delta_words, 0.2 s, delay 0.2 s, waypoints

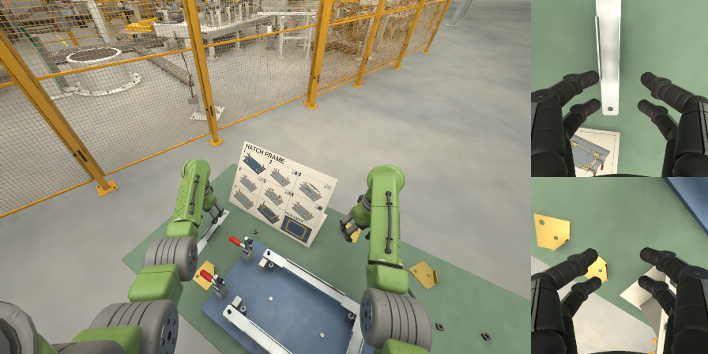R 306 644 387, 0 100 0, -99 0 -16, 46, tips 19 -31 147, 18 31 147, -18 31 147, -18 -31 146. L -231 742 527, 0 100 0, -90 0 43, 45, tips 18 31 146, 18 -30 146, -18 -31 146, -18 31 146. Base. Camera 1673, 0 70 71, 100 0 0

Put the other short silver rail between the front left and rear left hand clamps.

R down 1 away 2 cw 1 close 1t500500500i500500500m500500500r500499500 L right 1 down 1 away 2 tipaway 0 open 1t500500500i500500500m500500500r500500500 B501500500
